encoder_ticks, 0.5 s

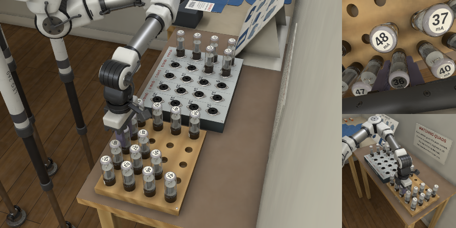R joints -26 102 94 129 84 79 86, 540 -230 73, 1 -1 -100, -11 -99 0, 29. Torso joints 613. Base. Camera 879 -885 861, -21 69 -69, 96 28 -1
1747,3213,3122,3511,2999,2943,3021,29,613,0,0,2048

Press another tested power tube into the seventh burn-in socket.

1724,3276,2984,3486,2863,3017,3051,21,613,0,0,2048
